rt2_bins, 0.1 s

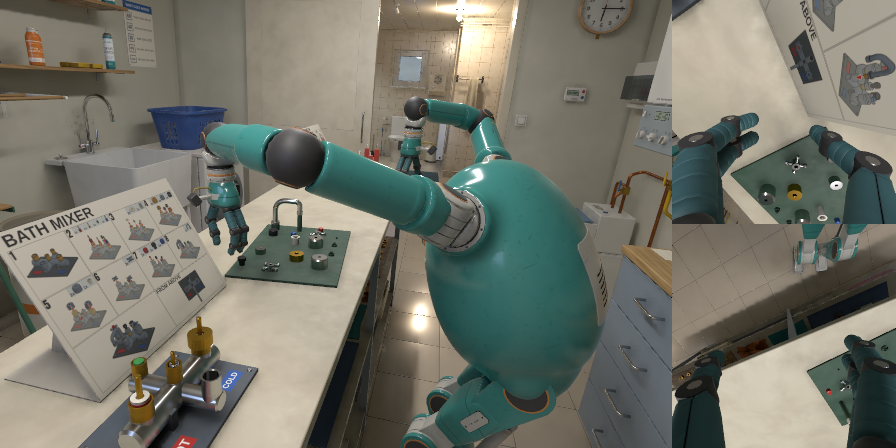R 345 -239 201, 0 -1 -100, 4 100 -1, 126, tips 0 -75 146, 12 74 147, -12 74 147. L 511 394 141, -4 0 -100, 99 -14 -4, 56, tips 0 37 145, 12 -36 146, -12 -36 147. Base. Camera -169 1000 501, 51 -80 -33, -84 -55 5

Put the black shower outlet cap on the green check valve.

0 128 128 128 128 128 128 0 128 128 128 128 128 128 128 128 128 141 111 127 128 128 136 141 128 128 128 128 128 128 128 128 128 128 128 128
